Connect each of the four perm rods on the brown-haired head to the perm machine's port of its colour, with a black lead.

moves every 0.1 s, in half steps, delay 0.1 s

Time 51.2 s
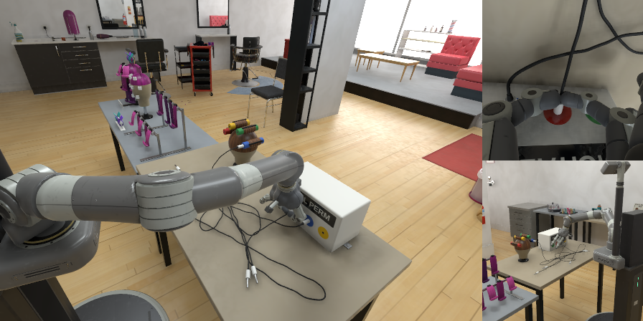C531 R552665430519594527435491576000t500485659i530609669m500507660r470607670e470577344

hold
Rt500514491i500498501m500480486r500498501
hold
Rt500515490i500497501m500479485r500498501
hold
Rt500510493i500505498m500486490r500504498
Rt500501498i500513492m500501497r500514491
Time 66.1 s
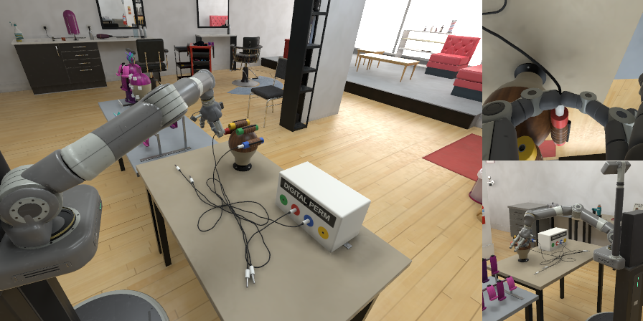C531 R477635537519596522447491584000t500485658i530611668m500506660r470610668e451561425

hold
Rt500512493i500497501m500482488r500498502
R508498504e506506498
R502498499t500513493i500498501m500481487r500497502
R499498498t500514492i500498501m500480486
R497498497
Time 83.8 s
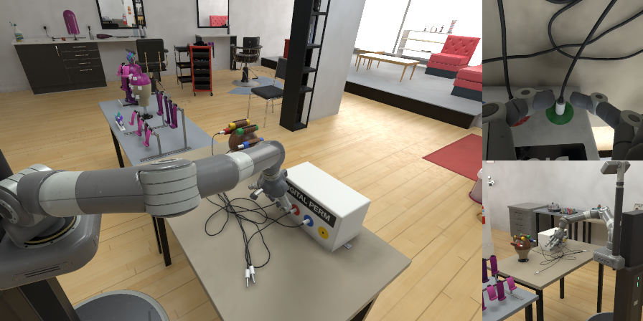C531 R542665444521594525442492581019t500478658i530624657m500520660r470624657e471574349

R490476495
R480450492
R470424493497492499500e479454482
R462416500497484497500e478452484
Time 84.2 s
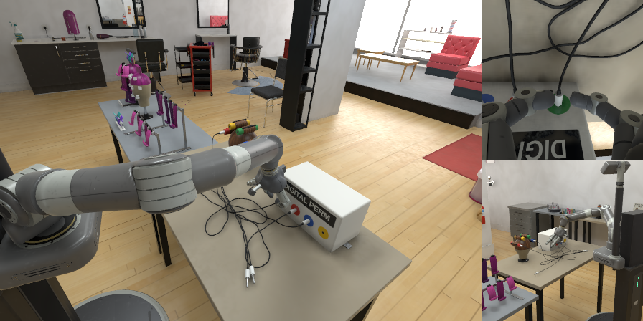C531 R539657443522594525442492581019t500478658i530624657m500520660r470624657e469570348

R452412514495478491500e473444488
R440418527494476487500e470440493
R426434538495474485500e472444499
R416452546494472483500e473450503
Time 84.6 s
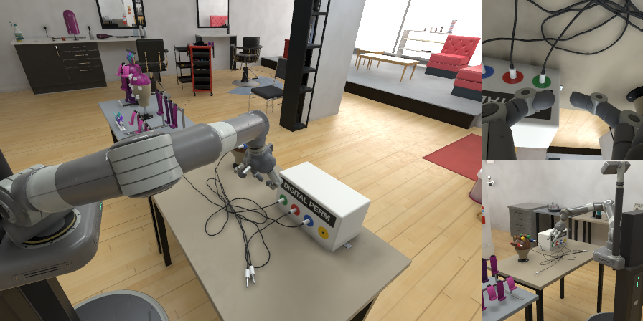C531 R527639447525593525429500570019t500478658i530624657m500520660r470624657e463558345

R411468548494470483500
R409478550492470482500
R409488550490468484500
R410496552489468487500e490474531
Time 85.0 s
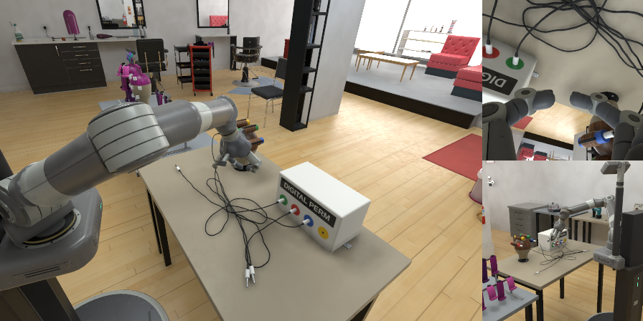C531 R510633456531591527417513554019t500478658i530624657m500520660r470624657e458547347

R414504551488468489500e496482537
R416506552487466494500e500484542
R418510551487466498500e504490547
R423512552485466501500e508498552
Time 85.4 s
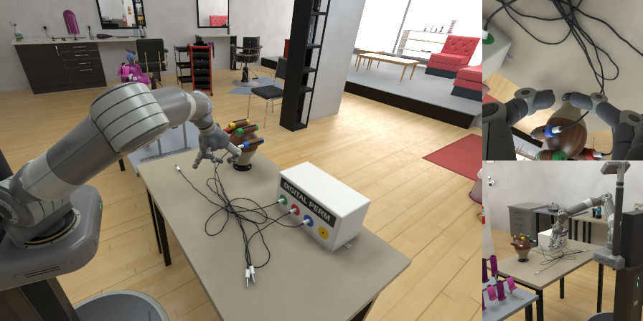C531 R489633469532591526407525527019t500478658i530624657m500520660r470624657e456542355

R427516551487466505500
R430518549486466509500
R434520548487466513500
R436520547488468515500e521528556
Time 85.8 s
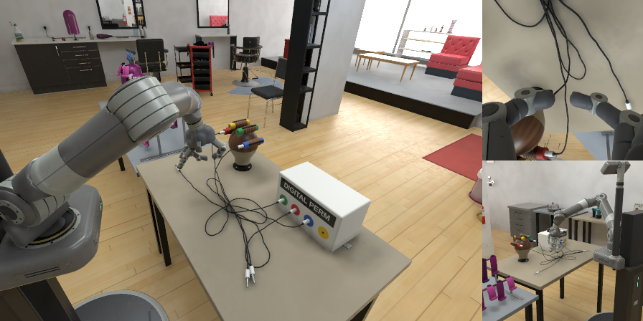C531 R474636478524594524403524502019t500478658i530624657m500520660r470624657e458542367

R437522549489468517500e522534558
R437524551491468516500e521538560
R437526551493468515500
R435528552493468517500
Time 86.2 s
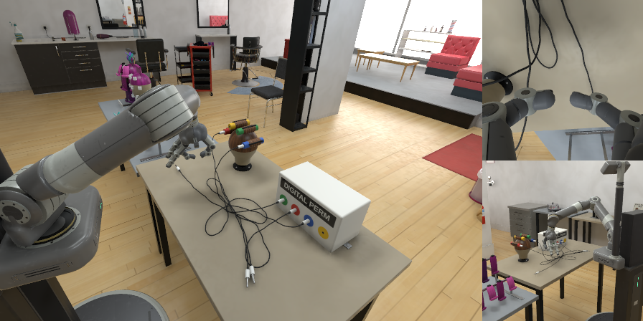C531 R458642491505598519404510473019t500478658i530624657m500520660r470624657e462549380

R431532558495468516500
R430534560497468516500e508552573
R432536560498470513500e504552573
R435534556499474511500e496544569
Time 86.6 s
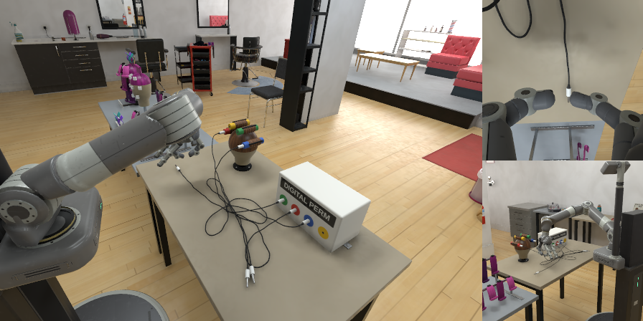C531 R442649503489598514413497450019t500478658i530624657m500520660r470624657e464559396

R446528546e492530556
R461522535501496502500
R481510517502498499500
hold
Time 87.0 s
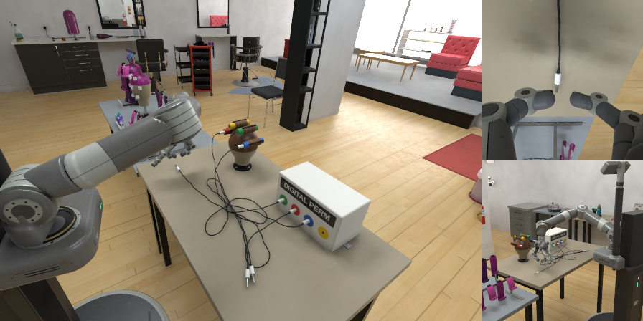C531 R432655512485598512419494442019t500478658i530624657m500520660r470624657e463566409

hold
hold
R501520502
R501542504
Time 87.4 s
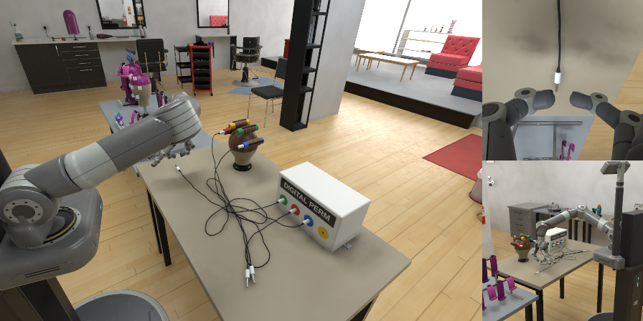C531 R432656512485598512419495442019t500478658i530624657m500520660r470624657e462566410

R501560504
R503566501e510540509
R502558499
R502546499
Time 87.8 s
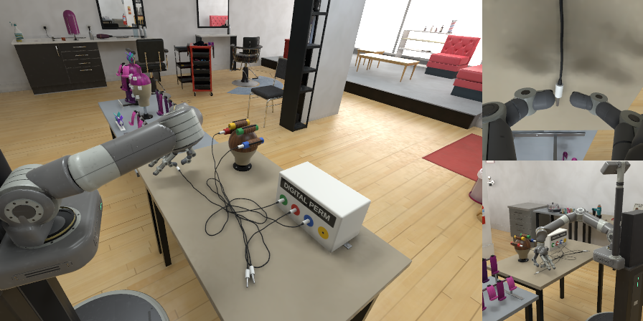C531 R432669513485598512419494442019t500478658i530624657m500520660r470624657e464572412

R500536500
R498530501
R500522500500502500500
R500516500
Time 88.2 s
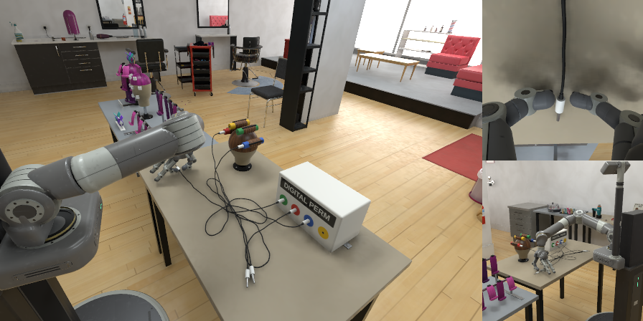C531 R432676513485598512419495442019t500478658i530624657m500520660r470624657e464577414

R500512500
R500510500
hold
Rt500500501
hold
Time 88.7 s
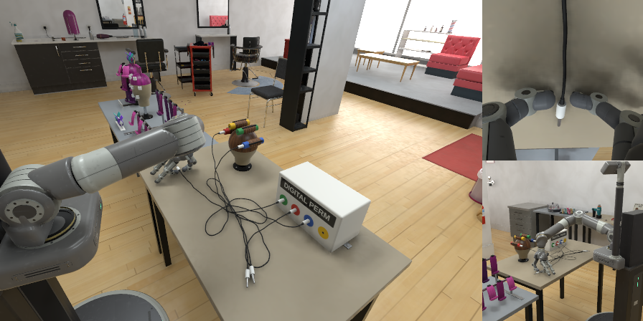C531 R432678513485598513418495443018t500478657i530624657m500520660r470624657e464578414

Rt500500502
Rt500503501m500496500
Rt500504501m500495500
Rm500495500
Rt500503501m500495500
Rt500503501m500495500
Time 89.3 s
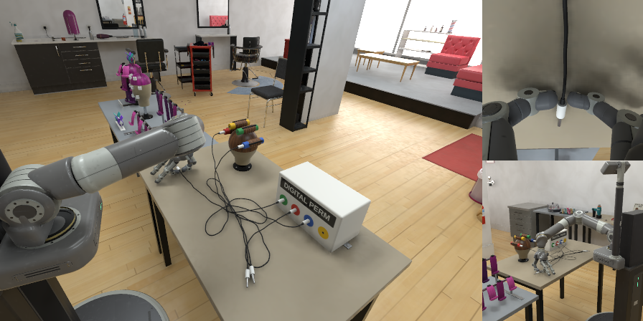C531 R432678514485598513418495443011t500482657i530624657m500516660r470624657e464578414

Rm500495500
Rt500503501m500495500
Rt500503501m500495500
Rt500503501m500496500
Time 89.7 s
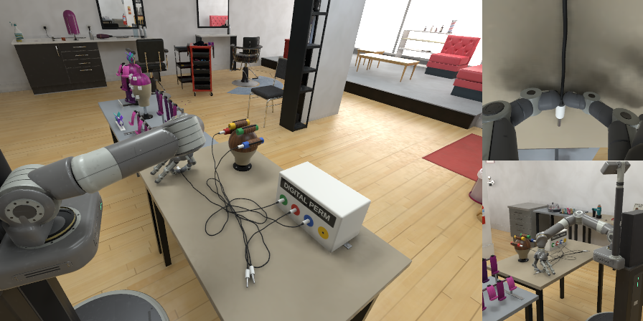C531 R432678514485598513418495443002t500485657i530624657m500510660r470624657e464578414

Rt500502499i500499501m500495497r500499501
R499504498t500502499i500497503m500494497r500497503
R499496498i500495504r500495504
R499486498i500495504r500495504
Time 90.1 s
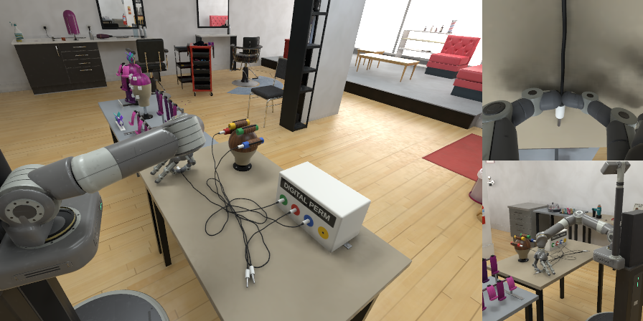C531 R432678513485598513418495443000t500486657i530624658m500509660r470624658e464578414

R499470498i500496503e501488491
R499458498t500503499i500497502r500497502e499482492
R500452500i500497503r500496503e497478492
R500454500i500496503
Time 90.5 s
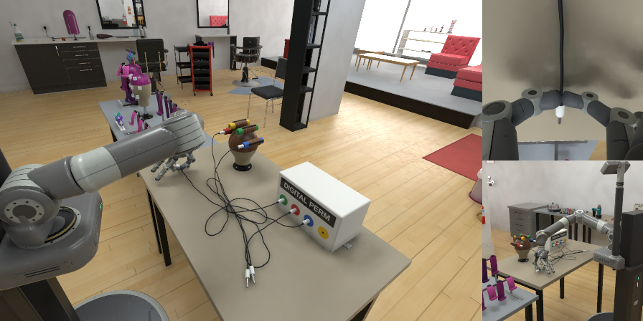C531 R432673513485598513418495443000t500486658i530618662m500508660r470618662e464575413

R500472500m500494497r500497502
Rr500498502
Ri500499501
Rr500499501
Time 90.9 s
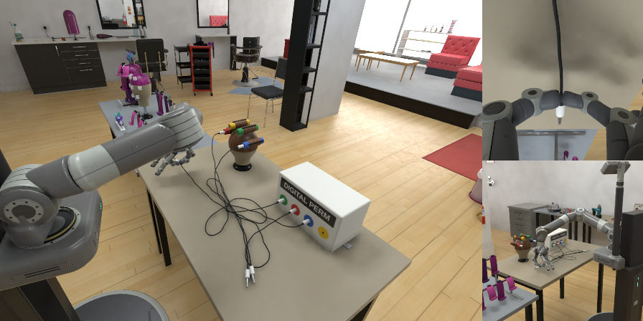C531 R432666513485598512418495443000t500486658i530614665m500508661r470615665e464572412

R501496497
R512478492
R526458485502502499500
R538442476501522496500
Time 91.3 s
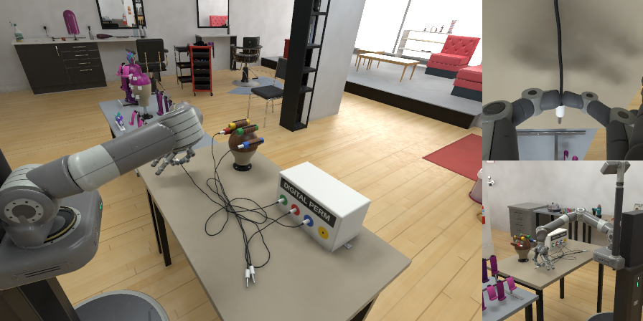C531 R433665513485598512418495443000t500486658i530614666m500508661r470614666e464571411

R543434472502542493500e498448452
R541434473505554490500e496444444
R544442474509560489500e490442446
R543446479511560490500i500501499r500501499e486444452
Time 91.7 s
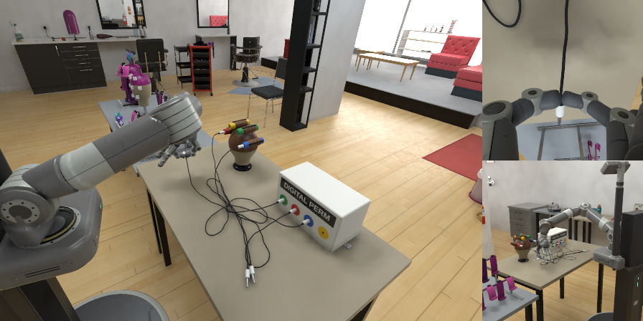C531 R442651507494598518406500467000t500486658i530614666m500508661r470614666e464560400

R542450481512560492500r500502499e484452459
R545452484511562496500i500502498r500502498e484460465
R548454486511562501500i500502498r500502499e486466471
R549454487509562507500r500501499e488474479
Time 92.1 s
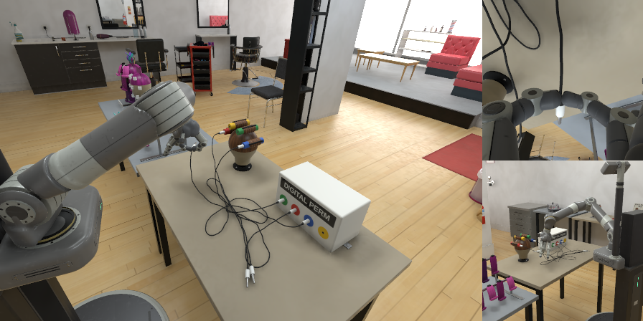C531 R451641503509596525401507508000t500486658i530614665m500508661r470616665e460550391

R551454489504562511500i500502499e491482486
R559454492501560515500r500503498
R564456497501560515500
R569464504503558514500
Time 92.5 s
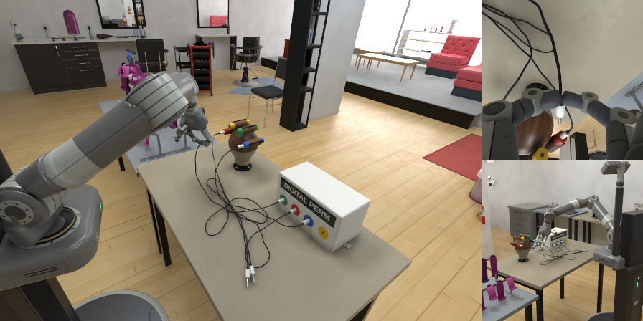C531 R464630501515596524418498558000t500486658i530617663m500508661r470614666e458545387

R572472513503552509500
R564488520501530504500e503516528
R548498522501510502500
R525502512500502500500
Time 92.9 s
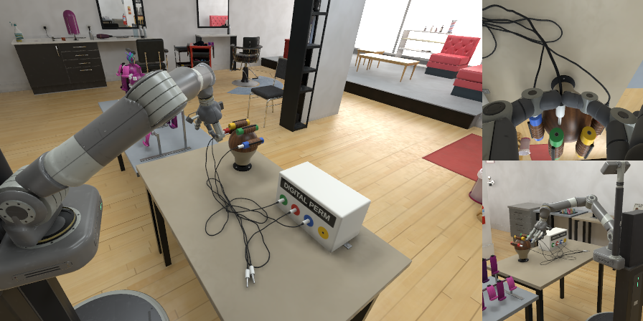C531 R479624503515597520444491583000t500486658i530617663m500508661r470618663e458546392

R508500504
R500500500i500499500
Ri500499501r500501499
Ri500498501
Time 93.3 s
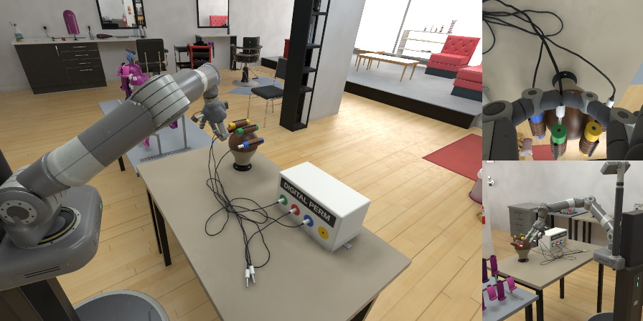C531 R482624505515597520445491583000t500486658i530617664m500508661r470618663e458547394

R508498504i500498502r500501499
R516498509i500498501
R518500511
R513500508
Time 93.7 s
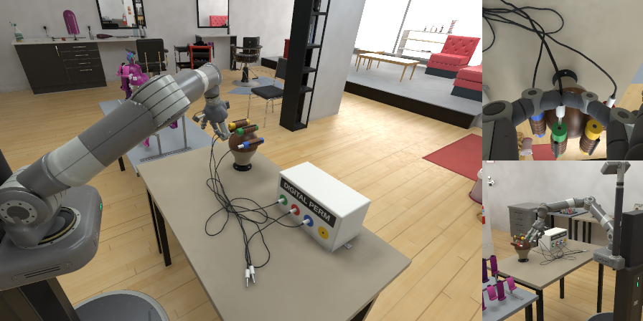C531 R484624506515597520445491583000t500486658i530615665m500508661r470616664e458548395

R508498506
R508498506
R508500506i500499501r500502498
R508500506
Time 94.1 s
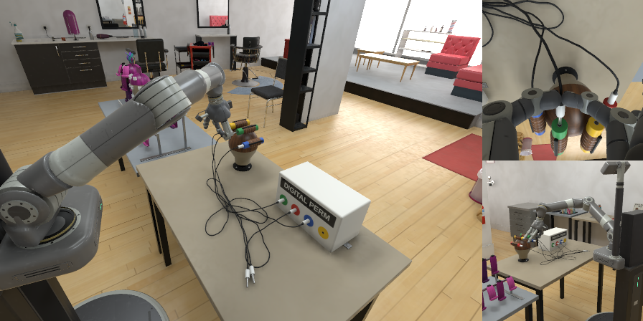C531 R487624507515597520445491583000t500486658i530614665m500508661r470616665e458549397

R511500507
R511500507
R506500504
hold
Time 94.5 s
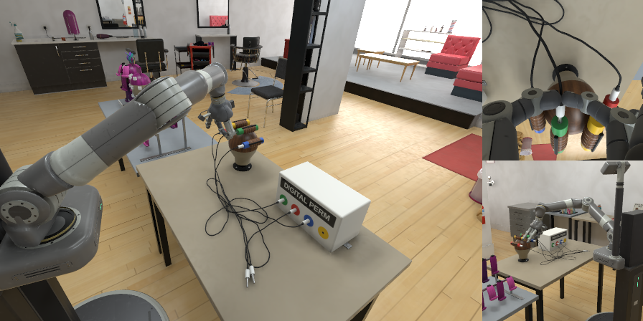C531 R489624509515597520445492583000t500486658i530613666m500508661r470613667e458550399

hold
hold
R505498502
R508498506
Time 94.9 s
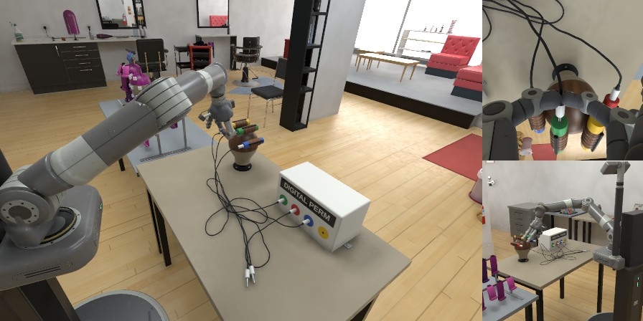C531 R489624509515597520445492583000t500486658i530613666m500508661r470613667e458550399

R511500507
R513500506
R515500507i500501499r500506495
R515498507500500500500t500504497m500493496
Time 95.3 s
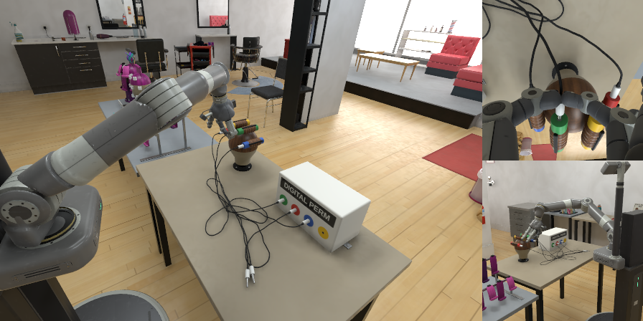C531 R491623510515597520445491583000t500486658i530613666m500508661r470613667e458551400

R513500508t500505497m500492496r500505496
R513500508m500492495
R513500506t500506497i500499500m500491495
R513500506i500499501m500490495
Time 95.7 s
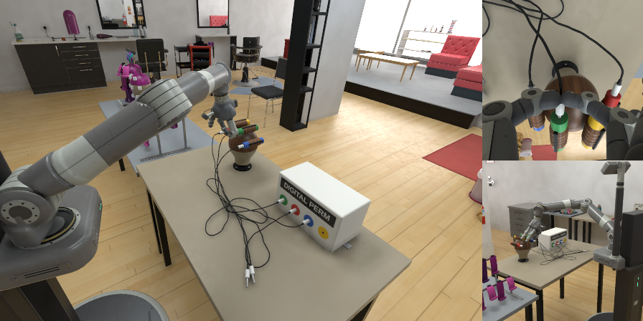C531 R492623511514597519445491583000t500485658i530614665m500508660r470614666e458552402

Rt500507496i500499501m500490494
hold
R513500506t500508496i500498501m500488493r500503498
R515500507
R518500511t500509495i500498501m500487492r500502498
R521500512
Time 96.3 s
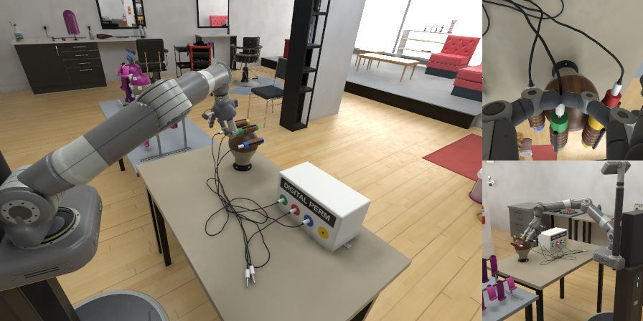C531 R492623511514597519445491583000t500485658i530612667m500508660r470616664e458552402

R518502511i500498502m500485491r500499501
R516498509t500510494m500485490r500495503
R516500509
Rt500511493i500497502m500483489r500497502
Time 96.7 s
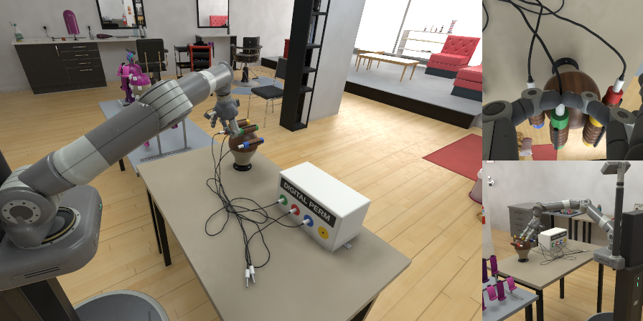C531 R494623513514597519445491583000t500486658i530610668m500508660r470615665e458553404

Rr500495503
Rt500512493m500482488r500495503
Ri500498501m500481488
Rt500513492i500497501m500481487r500496502
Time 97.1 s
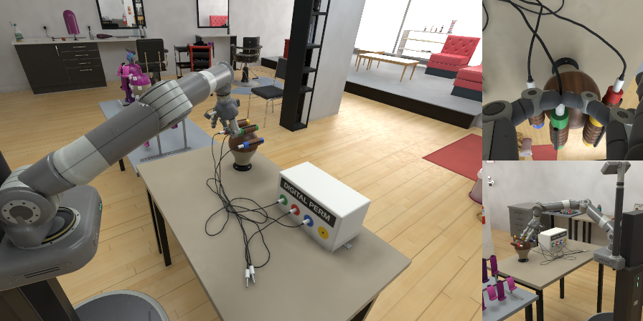C531 R494623513514597519445491583000t500486658i530608670m500508660r470609669e458553404

R508500504i500497501m500480486r500497502
R502500499e506504494
R499500498t500514491i500498501m500478485r500498501e506504494
R499500496t500515491r500497501e502500495
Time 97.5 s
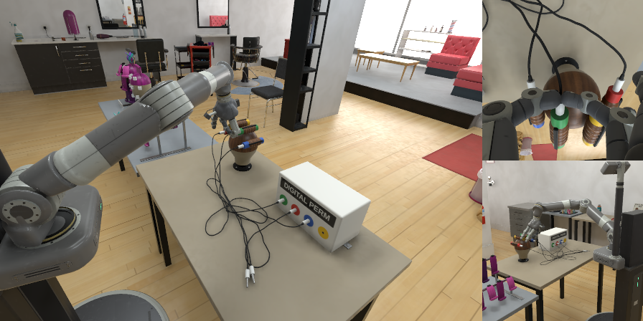C531 R494623513515597520445491583000t500486658i530604671m500508661r470605671e459553404

Ri500497502m500477484r500497502e499498498
R497500499i500495503r500495503
Rt500516490i500494503m500475482r500495503
Rt500516489
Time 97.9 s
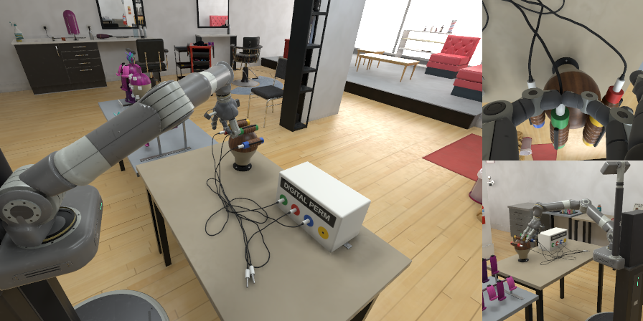C531 R494623512515597520445491583000t500486658i530601673m500508661r470601674e459553403

Ri500498501
Rt500511492i500507497m500482487r500506497
R500500500t500500497i500516491m500498495r500517490
Rt500492501i500523485m500510499
R502500499t500491501i500520485m500512500r500516489
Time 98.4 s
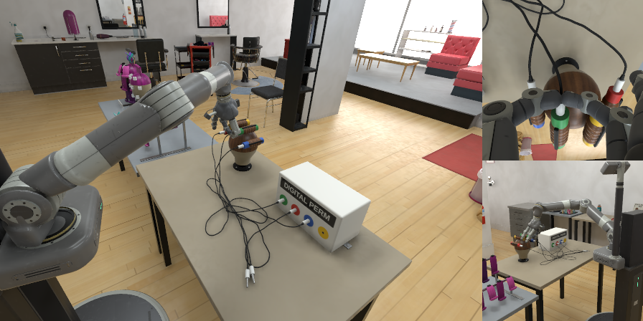C531 R494623512515597520445491583000t500486658i530604672m500508660r470604672e459553403

Rt500491501m500512501r500513490
Rt500496500m500506501r500510492
Rt500499499m500502500
hold
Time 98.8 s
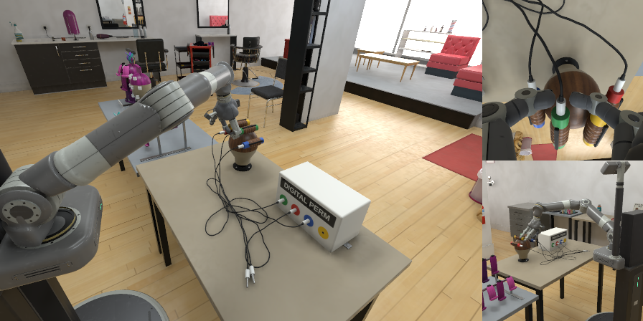C531 R494623512515597520445491583018t500478659i530623658m500519660r470621660e459553403

R497496497
R490480489
R483462474500502500500
R477456446501512502500
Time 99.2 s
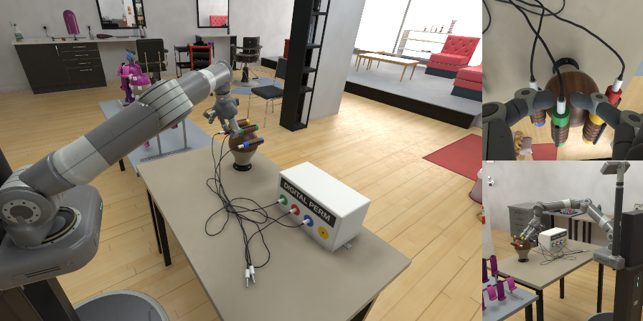C531 R493621511515597520445491583019t500478658i530624657m500520660r470624657e458552402

R480462422503522503500
R489478407504530501500e493458405
R498494403506534500500e494466403
R507506409510536499500e489472407
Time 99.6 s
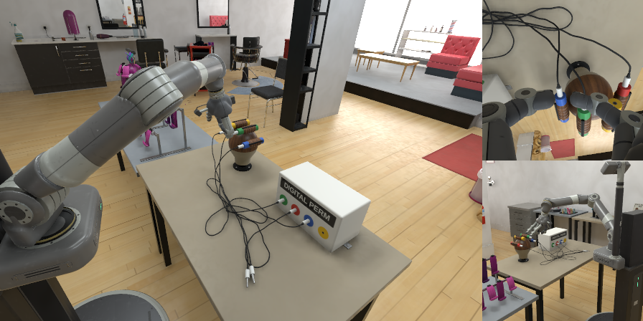C531 R489614493519596520461489591019t500478658i530624657m500520660r470624657e456542386

R510512414510536499500e485478412
R512516420510534499500e483484421
R514518423512534498500e483486426
R515522427512534498500e482488430
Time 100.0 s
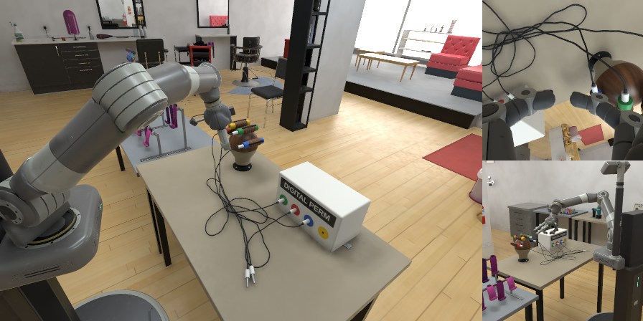C531 R492617475526594522487481597019t500478658i530624657m500520660r470624657e453537366

R516522429512534498500e480492437
R516524431511534501500
R516526431511534502500
R517526433510534503500
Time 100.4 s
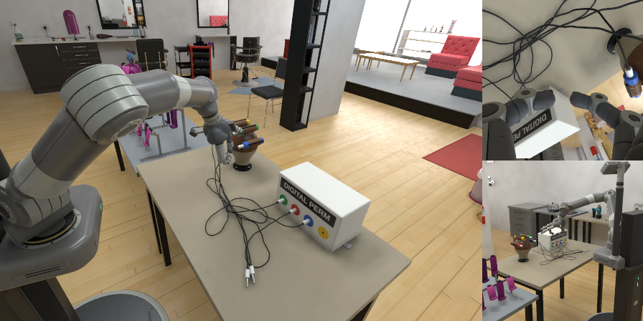C531 R496622459533592524512471595019t500478658i530624657m500520660r470624657e449535352

R517528433508534506500e488502458
R516528435507534508500e491506463
R518528435505534509500e491506469
R518528437501534510500e492504477
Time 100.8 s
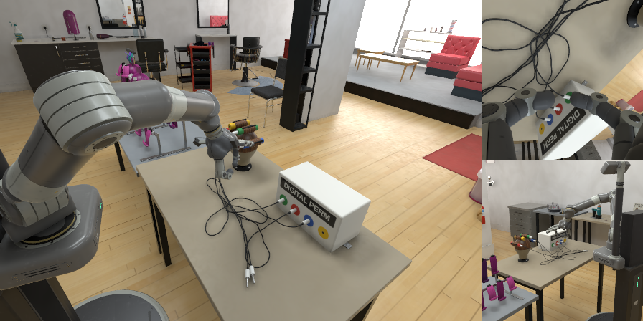C531 R499627446534591522534466588019t500478658i530624657m500520660r470624657e446535342

R516526437500534513500e496504482
R518526437498534513500e498504488
R519526438496534514500e500504494
R518526441494534515500e504506499
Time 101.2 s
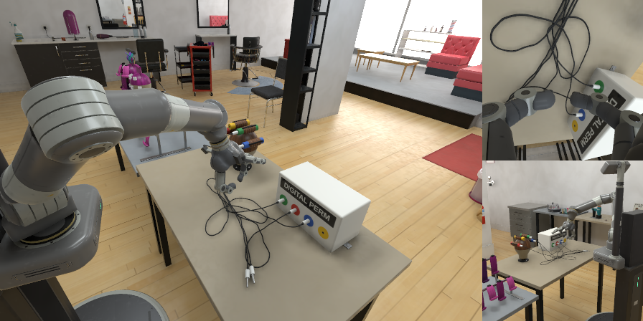C531 R503634430530595512562471573019t500478658i530624657m500520660r470624657e444536337

R518524441492534513500e504506501
R517526439492532513500
R518526437489532512500
R520528434489534512500
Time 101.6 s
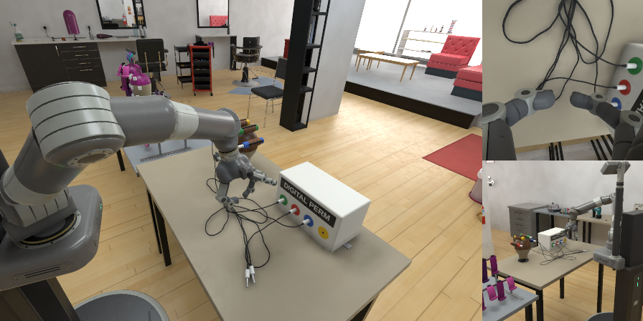C531 R507639418523597502579480558019t500478658i530624657m500520660r470624657e445538336

R520530434489534510500
R522532429488534508500e515514501
R523534424489532506500
R523536420491532505500
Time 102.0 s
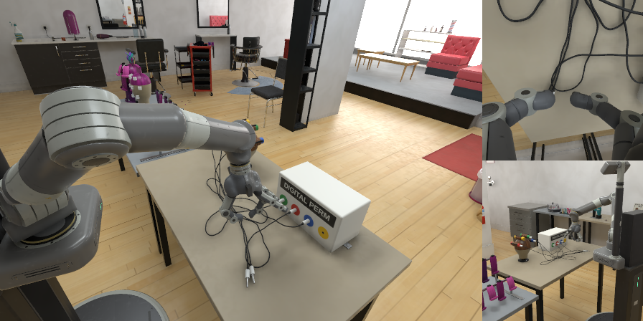C531 R511646403514599490593491537019t500478658i530624657m500520660r470624657e447539337

R522536423492528503500
R518530437494516500500
R513524453497506499500e502514480
R506512475
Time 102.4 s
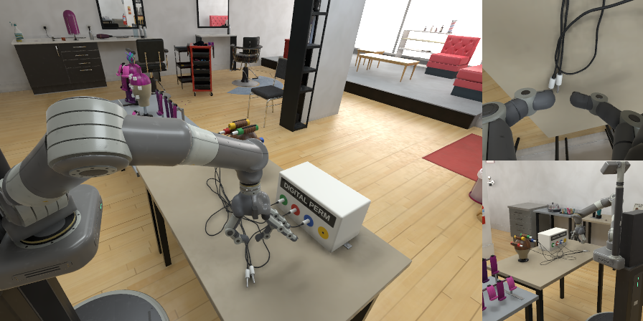C531 R516654385508598482598495518019t500478658i530624657m500520660r470624657e449542335

hold
hold
hold
R504510486
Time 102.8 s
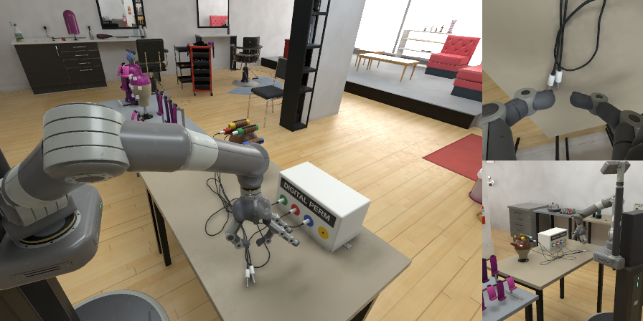C531 R516655384508598482598495518019t500478658i530624657m500520660r470624657e449543333

R507522470500498500500
R509534459500496500500
R509542452500496500500
R508546455500496500500e504528473
